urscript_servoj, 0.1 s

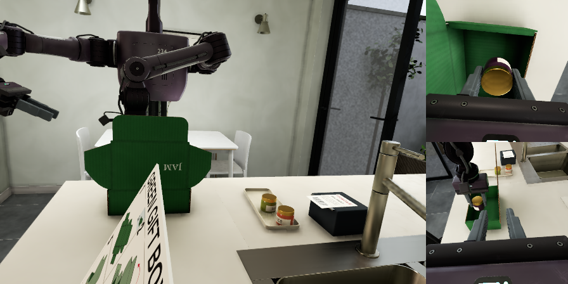R joints 93 56 -102 67 -55 67 30, 578 -246 279, 0 91 -42, 100 0 0, 30. L joints 96 -1 -112 74 -70 11 76, 493 -48 114, 0 1 -100, -100 0 0, 47. Torso joints 886. Base. Camera 1302 9 388, -95 21 -22, 20 98 7
servoj([1.6296, 0.9761, -1.7730, 1.1685, -0.9656, 1.1732, 0.5246]) # right
rq_move(185) # right
servoj([1.6721, -0.0132, -1.9534, 1.2975, -1.2256, 0.1896, 1.3273]) # left
rq_move(147) # left
set_torso([0.886])
set_base([0.000, 0.000, 0.0000])

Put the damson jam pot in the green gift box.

servoj([1.6300, 0.9760, -1.7750, 1.1667, -0.9659, 1.1754, 0.5229]) # right
servoj([1.6735, -0.0133, -1.9521, 1.2965, -1.2262, 0.1916, 1.3247]) # left
rq_move(169) # left
set_base([0.000, 0.000, -0.0003])
